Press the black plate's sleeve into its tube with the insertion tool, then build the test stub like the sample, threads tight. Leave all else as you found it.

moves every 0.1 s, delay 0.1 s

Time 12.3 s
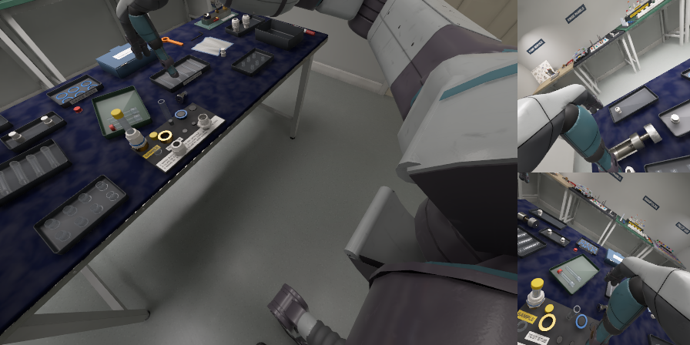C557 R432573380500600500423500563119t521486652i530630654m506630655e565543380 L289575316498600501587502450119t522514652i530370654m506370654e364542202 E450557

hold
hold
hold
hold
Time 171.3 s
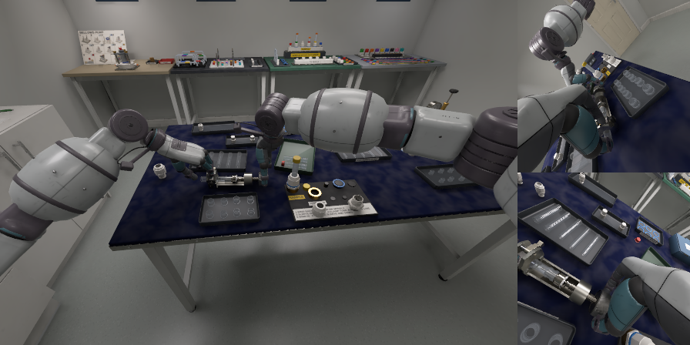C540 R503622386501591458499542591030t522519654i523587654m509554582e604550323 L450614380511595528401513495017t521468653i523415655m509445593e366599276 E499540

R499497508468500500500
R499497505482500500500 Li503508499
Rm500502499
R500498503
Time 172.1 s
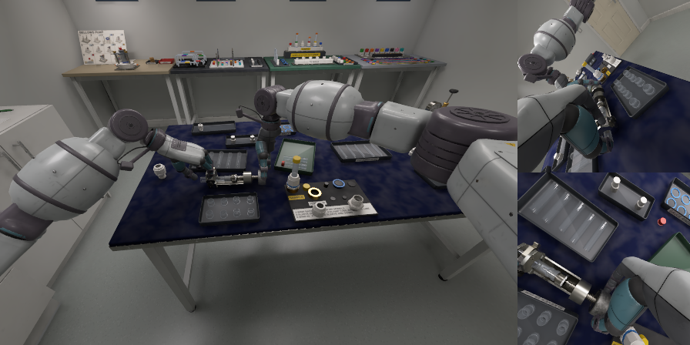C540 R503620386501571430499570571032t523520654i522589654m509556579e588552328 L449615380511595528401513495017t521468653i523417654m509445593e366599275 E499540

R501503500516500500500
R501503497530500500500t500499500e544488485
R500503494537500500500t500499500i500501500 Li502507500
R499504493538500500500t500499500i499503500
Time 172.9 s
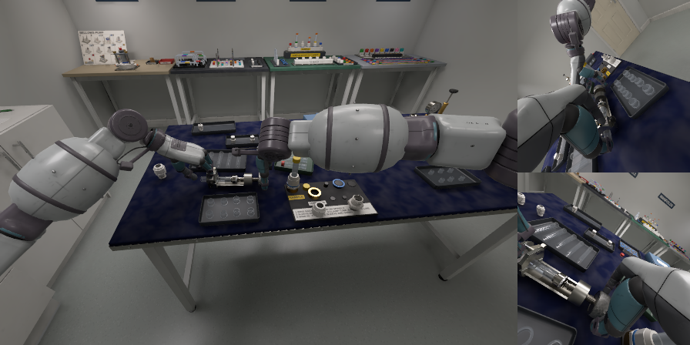C540 R504621385500600507499493600039t523514654i522592654m509555579e612547319 L449614380511595528401513495017t521468653i522415655m509445593e365599276 E499540

R498505496524500501500e507517495
Rt501502499
R499504503502500500500t500502500i500501500m500500502 Li503507499
hold
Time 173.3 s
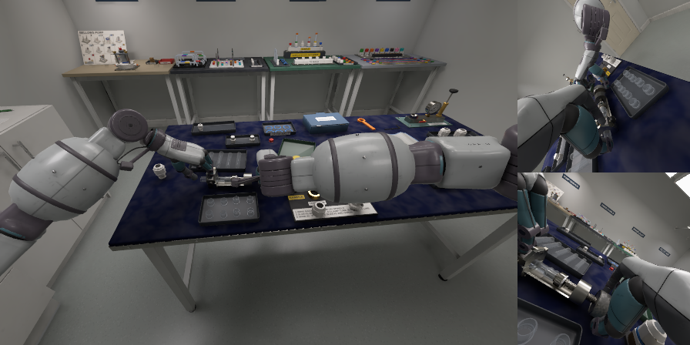C540 R503621384499594534499466594038t523515653i522592654m509555579e615552317 L449614380511595528401513495017t521468653i523416655m509445593e365599276 E499540

Rt498502500i499500500m500499509
R499503502501500499500i500496500m500499513
R499503502503500499500t498501500
R499504502504500500500i501495500
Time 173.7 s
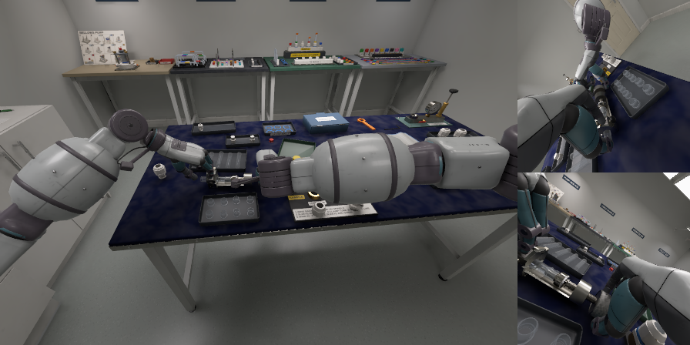C540 R503621384499594535498465594037t523516653i522592655m509554588e615552317 L449615380511595528401513495017t521468653i523416655m509445593e365599276 E499540

R500504502505500500500i500496500
R501505503502500500500i501496500
R500505504498500500500t500504500i500498500
R500505505493500499500t500517498i502487497m500500497
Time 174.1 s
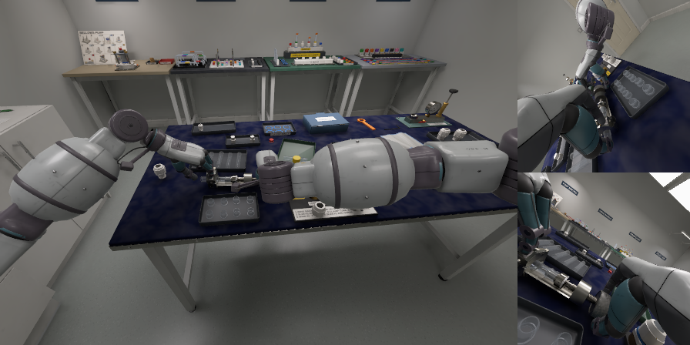C540 R503621384499592539498461592035t522516653i523588655m509554593e615554316 L449615380511595528401513495017t521468653i523415655m509445593e365599276 E499540

R500504506489500499500t501529495i503475493m500499496
R500502508481501500500t502534493i505469490e497495502
R500501509472501500500t502534493i505471491m500500496e494495504
R500499510466500500500t502536492i505471491m500500496
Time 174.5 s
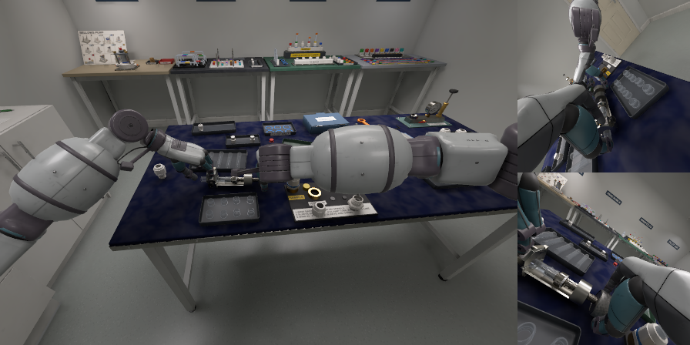C540 R503622385500598518499482598031t522518653i523585654m509553589e614552317 L450615380511595528401513495017t521468653i523415655m509445593e366599276 E499540

R499499510464499500500m500500496 Li503508499
R499500511463500500500m500500496
R499500511463500500500
R499499511463500500500m500500496
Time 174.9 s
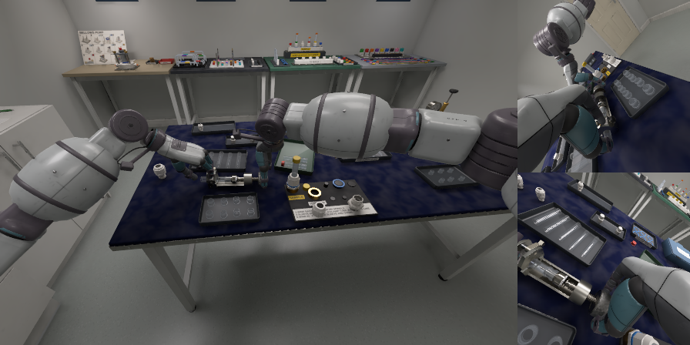C540 R503623385501596473499527596031t523518653i524585654m509554584e606550322 L450615380511595528401513495017t521468653i523416655m509445593e366599276 E499540

R499497510463500500500e452504518
R499496508472500500500m500501497
hold
R500498503496499500500 Li502507500
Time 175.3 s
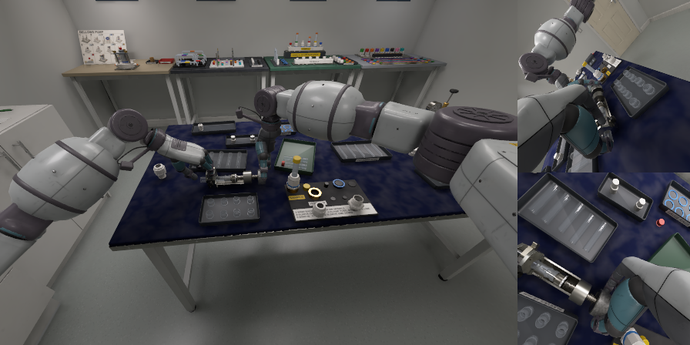C540 R503621386501572430499570572031t523519653i523586654m509554580e589552328 L450615380511595528401513495017t521468653i523417654m509445593e366599275 E499540

Ri504469490m500501499
Rt500532493i504470491 Li502506500
R501500503497500500500t499516498i502485497
R501500503495501501500t501500500i501500500m500499501 Li502505500
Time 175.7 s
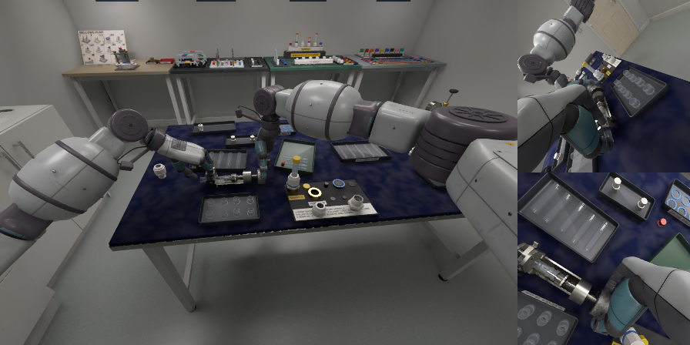C540 R503620386502571430499570571031t523519653i522586654m509556579e588552328 L449614380511595528401513495016t521468653i523417655m509445593e366599276 E499540

R501502501505501500500t500499500i501500500
R501504499522500500500i500499500
R501503496533500500500t500498500i500499500e548487483
R500503493537500500500t500499500i500501500 Li502506499
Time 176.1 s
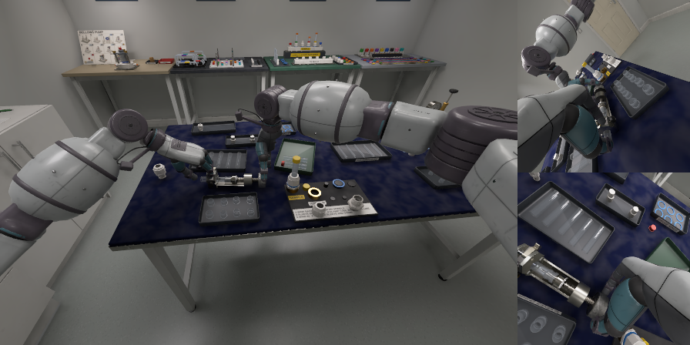C540 R503621386501584445499555584034t524516653i523588655m509554580e594551327 L449615380511595528401513495017t521468653i523416655m509445593e365599276 E499540

R499504493538500500500t500499500i500503500
R499504494537500500500e530497485
R499504493535499501500i500501500e522500488
R498504494534499501500e517509490
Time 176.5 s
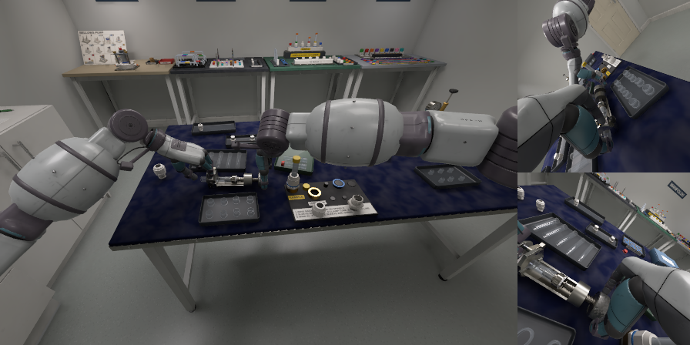C540 R503621385501600498499502600040t523512653i523590655m509554580e610547320 L449614380511595528401513495017t521468653i523415655m509445593e365599276 E499540

R498506495531500500500t501503500e510519493
R498505497520500500500e505516496
Rt501503499e501507499
Rt500503499
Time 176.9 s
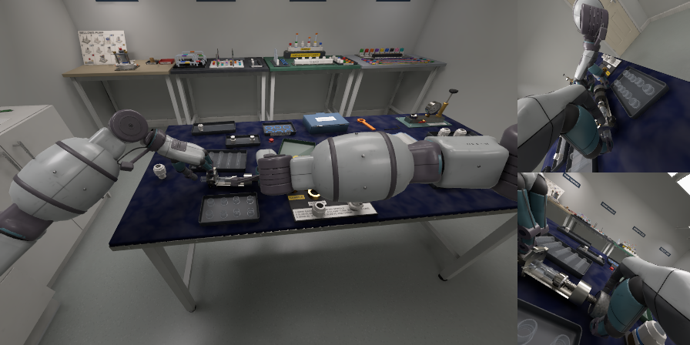C540 R503621384499594534498466594038t524514653i523590655m509554580e615552317 L449615380511595528401513495017t521468653i523415655m509445593e365599276 E499540

hold
Rt498503500i499499500m500500513
R499504502502500500500t498502501i500495500
R499504502504500500500t498501501
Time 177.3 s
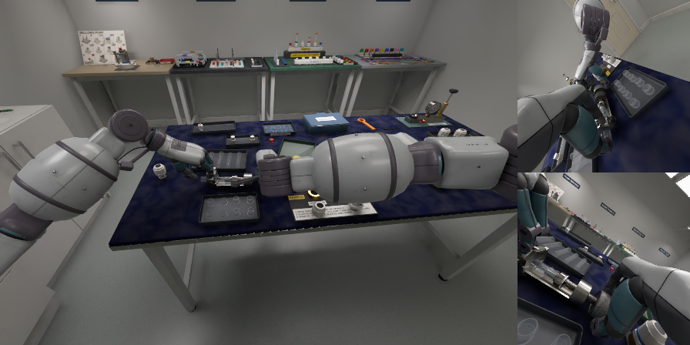C540 R503621384499594534498466594036t523515653i522590655m509554587e615552317 L449615380511595528401513495017t521468653i523415655m509445593e365599276 E499540

R500504502505500500500i500495500
R500505502504500500500t499507500i500495499 Li503507499
R500506503501500500500t500521498i502484496m500500497
R501506504497500499500t502533494i505473491m500499496
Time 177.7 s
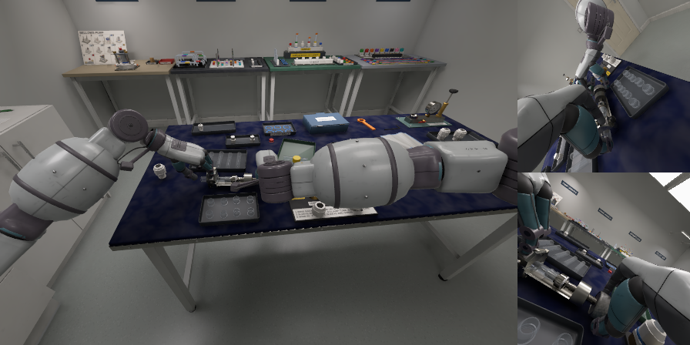C540 R503621384499592539498461592034t522516653i522586655m509554592e615554317 L449615380511595528401513495018t521468653i523415655m509445593e365599276 E499540

R501505506492500499500t502536493i505469490
R500504507487500499500t502536492i505468489m500500496 Li503508500
R500503508478500500500i505470490m500500496e495495503
R501502509469500500500t502537492m500500496e492494505
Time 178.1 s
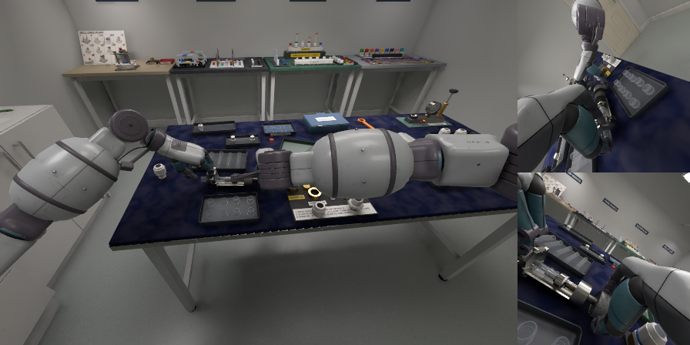C540 R503621385500597526498474597032t522517653i523584654m509554587e615552317 L449615380511595528401513495018t521468653i523415655m509445593e366599276 E499540

R501502510465500500500m500500496
R499502510463500500500
R499502510463500500500m500500496
R499502510463500500500 Li503508499
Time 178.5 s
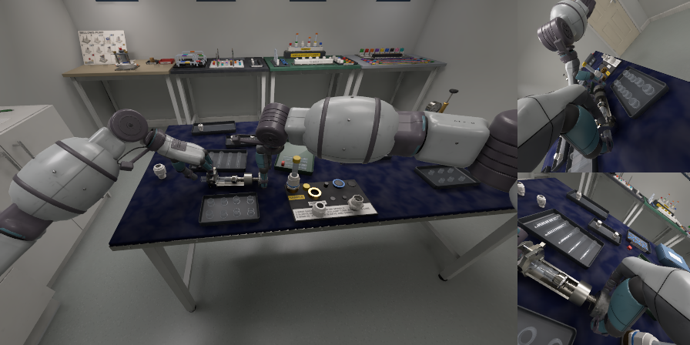C540 R503622385501597476499524597032t523517654i525585654m509554583e609550320 L449614380511595528401513495017t521468653i523415655m509445593e366599276 E499540

R499500510463500500500e457502518
R499497510464500500500i503469490m500501498
R499496507476499500500
hold
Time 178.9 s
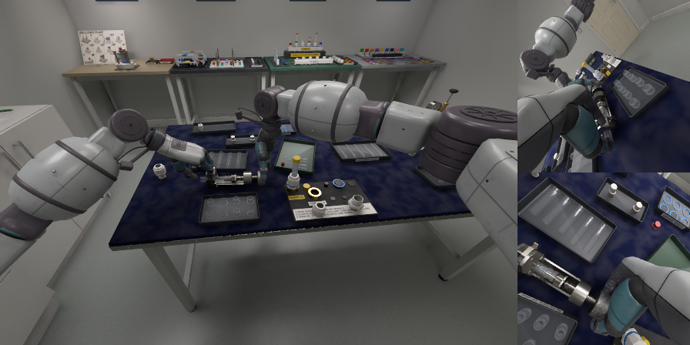C540 R503621386501573432499568573032t523518654i523585654m509555579e591551327 L450614380511595528401513495017t521468653i523416655m509445593e366599275 E499540

hold
hold
R501500503496500500500t501528495i504474493m500501500
R501500503497500500500t500511499i501490498
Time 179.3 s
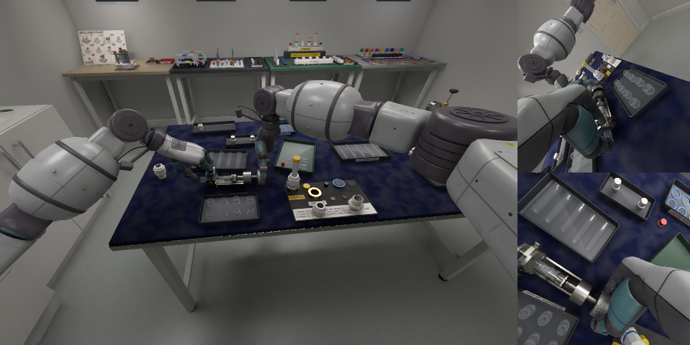C540 R502620386501571430498570571032t523518654i522586655m509555579e588552328 L449614380511595528401513495017t521468653i523417655m509445593e366599276 E499540

R502502501511500500500t500499500i500499500m500499500 Li502506499
R502503498527501499500i500500499m500499500
R502502495536501500500t500499500e547486483
R500502493538500500500t500499500i500501500
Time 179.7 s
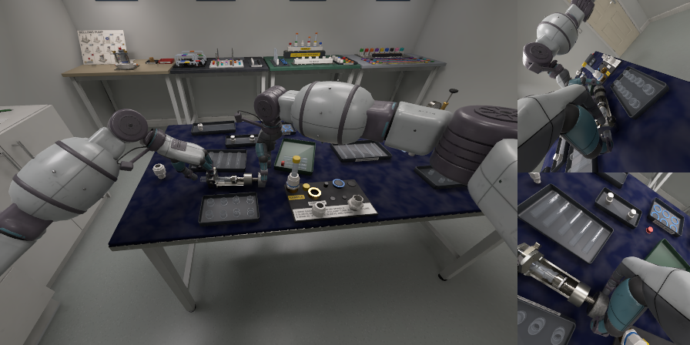C540 R503621386501583444499556583034t523517654i522587655m509555579e595550326 L450615380511595528401513495017t521468653i523416654m509445593e366599275 E499540

R499503493537499500500t500498500i499503501
R498503494536499501500t500498500i499504501e527498486 Li502507500
R498504494535500501500i500502500e520503489
R498504493534500500500e513514492
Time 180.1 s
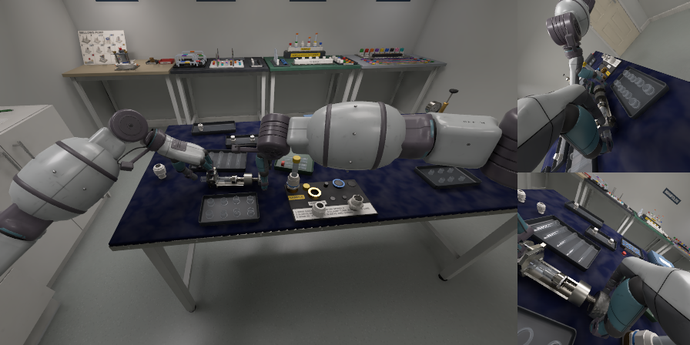C540 R503621385500600503498497600039t523513654i522591655m509555579e611547319 L449615380511595528401513495017t521468653i523415655m509445593e365599276 E499540

R498505495527499500500e508518494
R498504498515499501500t500504500i500503500m500499506e503510497
Rt499506500m500500507e501504499
Rt499506500m500500507
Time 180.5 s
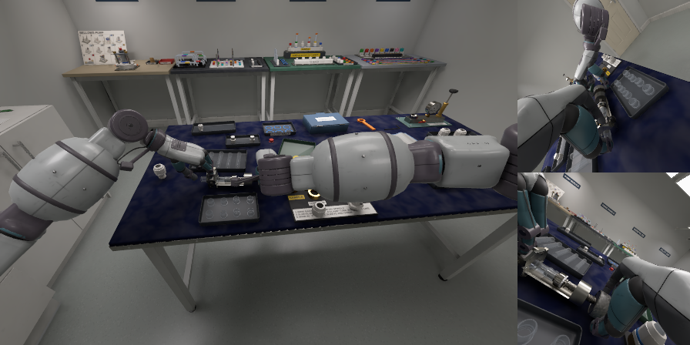C540 R503621384499594534498466594038t523514654i522592655m509554582e615552317 L449615380511595528401513495017t521468653i522415655m509445593e365599276 E499540

Rt499505500
R499504503501500500500t499501500i500496500m500500507
R499504503503500500500i500495500 Li503508499
R499505502504500500500i500495500
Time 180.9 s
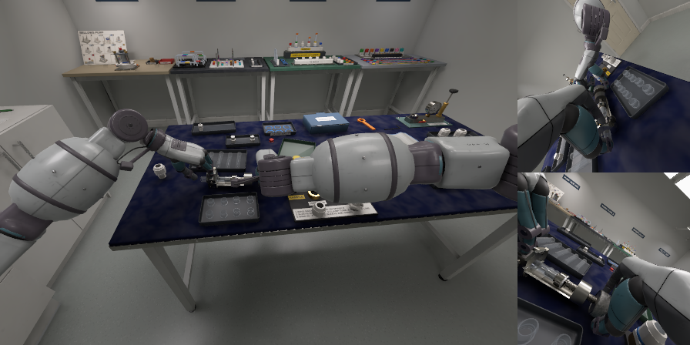C540 R503621384499594535498465594036t522516654i522591655m509554590e615552317 L449614380511595528401513495017t521468653i522415655m509445593e365599276 E499540

R500505502505500500500i501495500
Ri501495500
R500506504500500499500t500505499
R500506504495500499500t501519497i502485496m500500498 Li503508499
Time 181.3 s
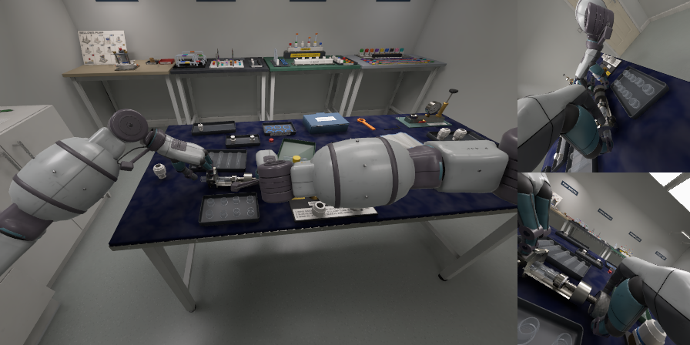C540 R503621384499592539498461592035t522515654i523587655m509554592e615554317 L449614380511595528401513495017t521468653i523415655m509445593e365599276 E499540

R500505505490500500500t502531495i504474492m500499496
R500503507484500500500t502534493i505468489
R500502509475500499500t502536492m500500496e493497504
R499500510468500499500m500500496
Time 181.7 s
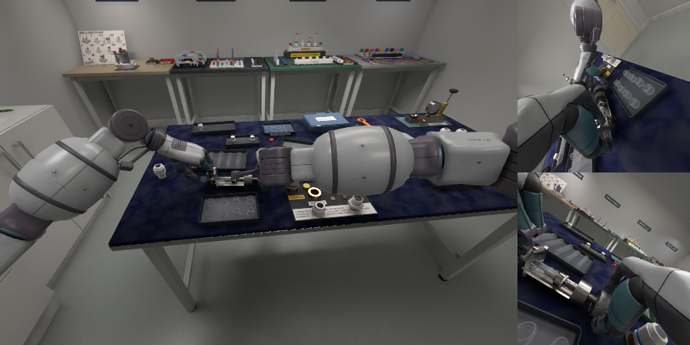C540 R503621385500598522498478598031t522517653i523585654m509553589e615551317 L449614380511595528401513495017t521468653i523415655m509445593e365599276 E499540

R499500510464500500500m500500496
R499501510463500500500m500500496 Li503509499
R499501511463500500500
R499500511463501500500m500500496e460500518
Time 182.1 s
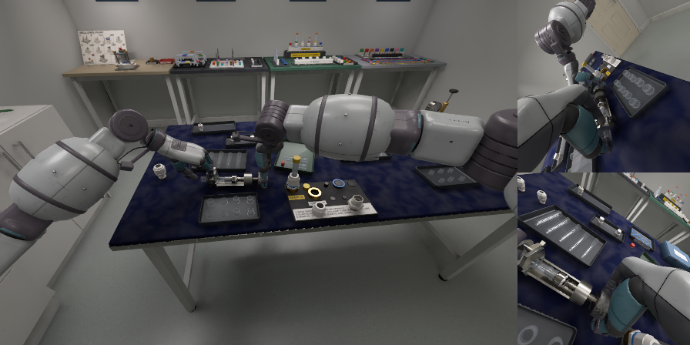C540 R503622385501596471498529596031t522517654i523585654m509554583e607550321 L450615380511595528401513495017t521468653i523415655m509445593e366599276 E499540

R499498510463501500500e454503518
R499496509469500500500e455505516
R500497506482499500500m500502498
hold
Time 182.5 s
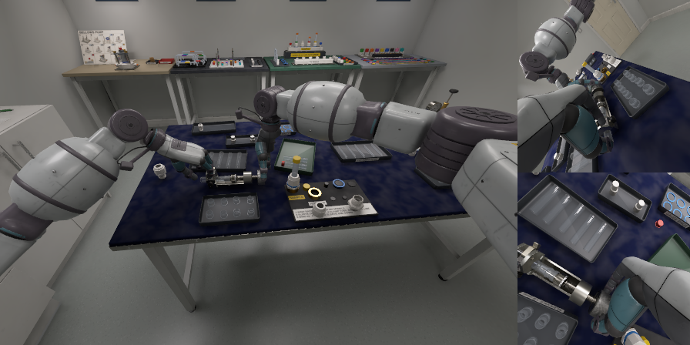C540 R503621386501574433499567574031t523518653i523585654m509554580e590552328 L450615380511595528401513495017t521468653i523416655m509445593e366599275 E499540

R500499503498500500500
Li502507499
Li502506499
R501500503498500500500t500522497i503481496
R501499503496500500500t500504500i501497500
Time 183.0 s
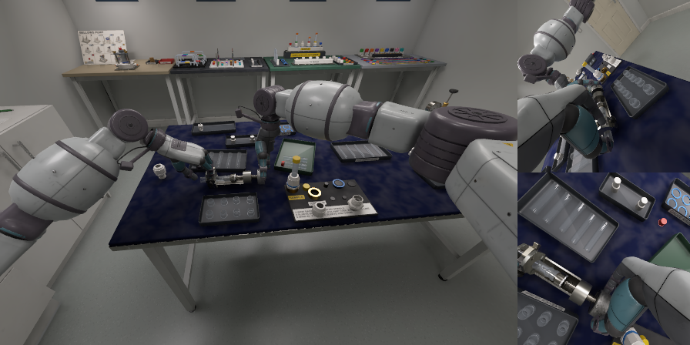C540 R502621386502571430499570571032t523518653i523585654m509556579e587552328 L449615380511595528401513495016t521468653i523417654m509445593e366599276 E499540

R501500502501500500500t500499500i500500499
R501503500517500500500i500499499 Li502506500
R500503497531500500500t500498500 Li502506500
R500502493537500500500t500498500i499500500e547488482
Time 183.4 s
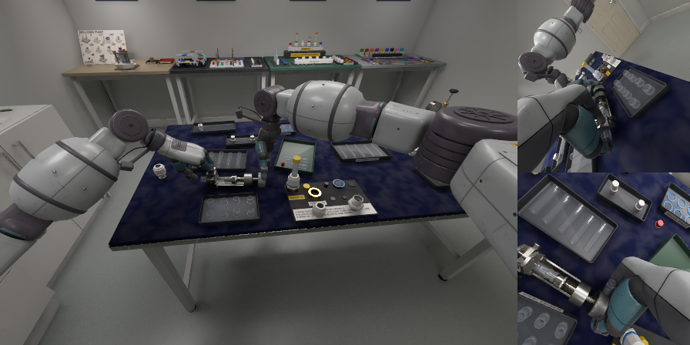C540 R503621386502578437499563578034t523517654i523588654m509556579e592551327 L450615379511595528401513495017t521468653i523415654m509445593e366599275 E499540

R499504492537500500500t500498499i499502500e541493482
R499503493536500501500e533497484
R499504494535500501500t501499500e523498488
R499504494535500501500e517506490
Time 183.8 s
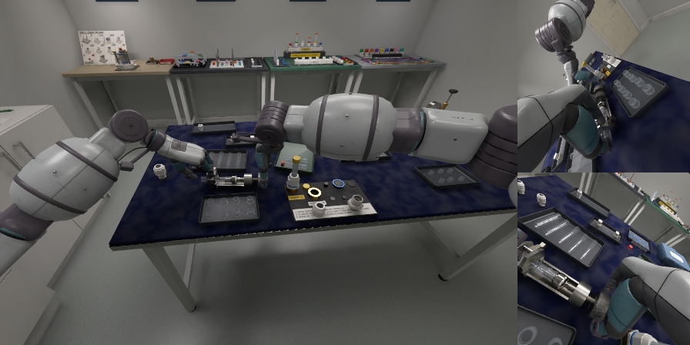C540 R503621385501599487499513599038t523513653i522589654m509556579e609548320 L449615380511595528401513495018t521468653i522415655m509445593e366599276 E499540

R498505494534499500500e512518492
R498505496523499500500t500501500e506518495
R498504499510500500500t500502500i500501500m500500502e500509499 Li503508500
Rt499504500i499503500m500499505
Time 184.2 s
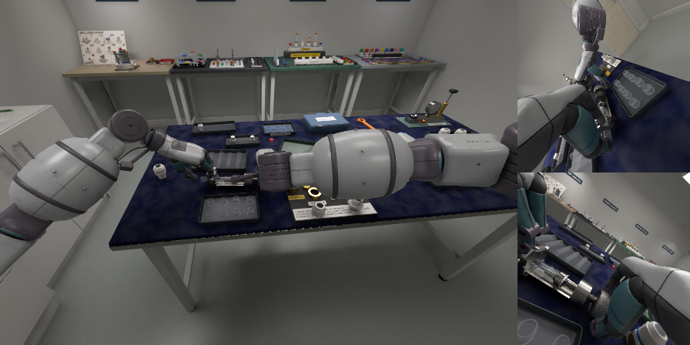C540 R503621384499595532498468595039t523513653i522589654m509556579e615552317 L449615380511595528401513495018t521468653i522415655m509445593e365599276 E499540

R499505503500500500500t499505500i500504500m500499506
Rt499505500m500499505
Rt499503500i500501501m499500510 Li503508499
R499504503501500500500t499501500i500497501
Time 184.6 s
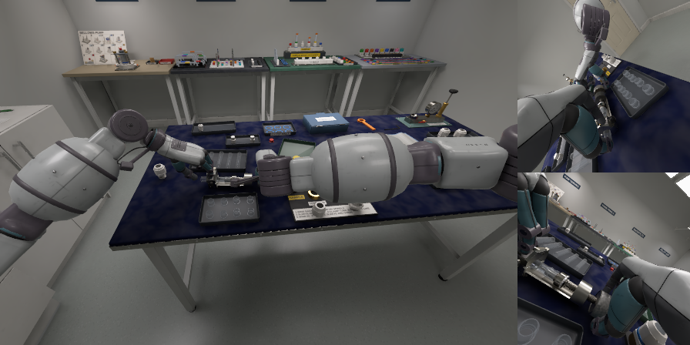C540 R503621384499594534498466594038t523515653i522592654m509555584e615553317 L449615380511595528401513495017t521468653i522415655m509445593e366599276 E499540

R499504502503500500500
R499504502505500500500i500495500
R500505502505500500500i500494500
Ri501494500 Li503508499
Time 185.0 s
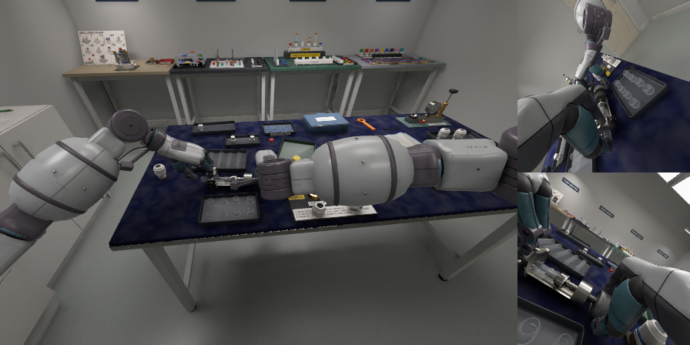C540 R503621384499593536498464593036t522516653i522591655m508554593e615554317 L449615380511595528401513495017t521468653i523416655m509445593e365599276 E499540

R500506505498500499500i500497500 Li503508498
R500506506493500499500t500511499i501491498m500500499
R500505506489501499500t501524497i503479494m500499496
R500502508481501499500t502535493i505469489e496495503
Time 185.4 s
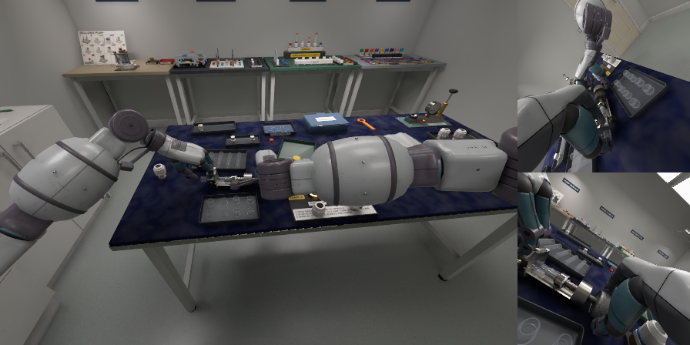C540 R503621384499594535498465594034t522516653i522587655m508554593e615553317 L450615380511595528401513495017t521468653i523415655m509445593e366599276 E499540

R500501509472500500500t502535493m501500496e494495504
R499500510467500500500t501537492i505470490m501500496
R499500510464500500500i505471491m500500496
R499500511463500500500m500500496
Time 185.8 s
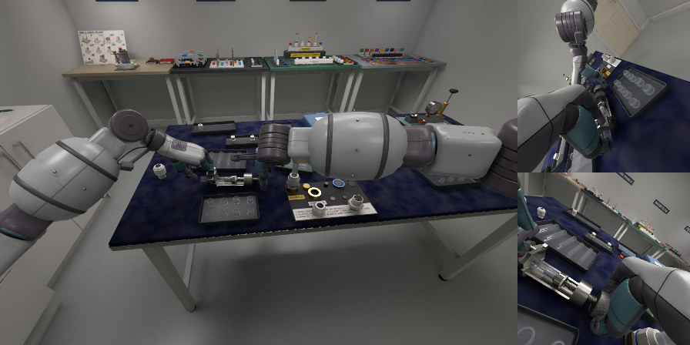C540 R503622385501600500499501600032t523516653i523583654m509554588e611551319 L450615380511595528401513495017t521468653i523415654m509445593e365599276 E499540

R499500511463500500500m500500496
R499499510463500500500e460501517 Li503508500
R499497510463500500500m500500496e452504518
R499496508472500501500e461506513
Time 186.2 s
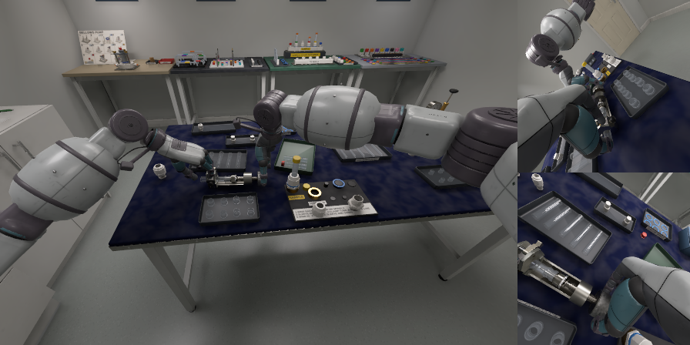C540 R503622386501586449499551586031t522517653i523585654m509554583e597550325 L450614380511595528401513495017t521468653i523416654m509445593e365599276 E499540

hold
R500498503496499500500i505468489m500502498
hold
Rt500532493i505469490 Li502506500
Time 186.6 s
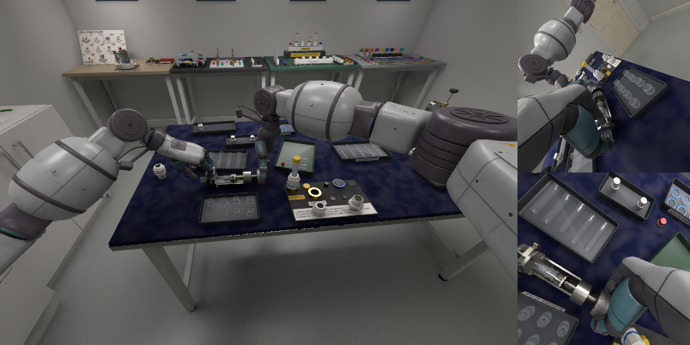C540 R502621386501572430499570572031t523519653i523586655m509554580e588552328 L449614380511595528401513495017t521468653i523417655m509445593e366599275 E499540

R500501503497500500500t500516498i502485497m500499500
R500500503495500500500t500501500i499500500m500499501
R500501501505500500500t500499500i499500500m500499501
R500504499522500500500i500499499 Li502505500
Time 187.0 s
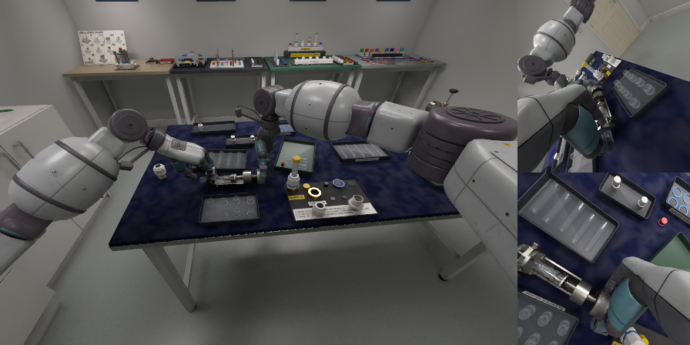C540 R502620386501570428499572570032t524519654i523588655m509555579e586552329 L449614380511595528401513495016t521468653i523417655m509445593e365599276 E499540

R501503495533500500500t500498500e548488483 Li502506499
R500503493537500501500t500498500i500501500e546489482
R499504493537499501500t500497499i500504500
R499504494536499500500e530498485
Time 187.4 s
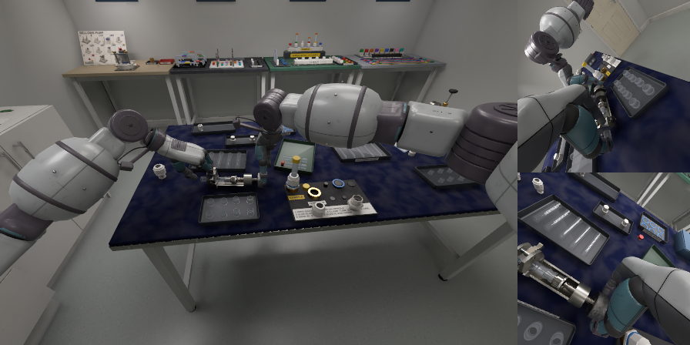C540 R503621386501593464499536593036t523514654i523587654m509555579e603548323 L449615380511595528401513495017t521468653i523416655m509445593e365599276 E499540

R499505494535500500500i500502500e523499488
R499505493535500501500e517510490
R498506494532499501500e509520493
R498505497519500500500t500502501
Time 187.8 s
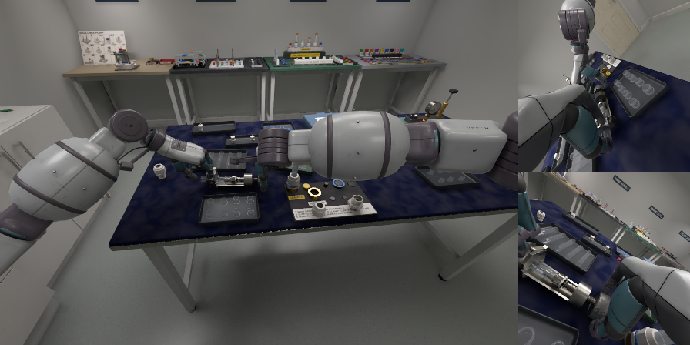C540 R503621385500598517498483598041t524512653i523591654m509555579e613549318 L449615380511595528401513495017t521468653i522415655m509445593e366599276 E499540

R498504500507500500500t499504501i499503500m500499505
Rt499505501m500499506
Rt499505500
R500505503t499502500i500498500m500501510 Li503507499
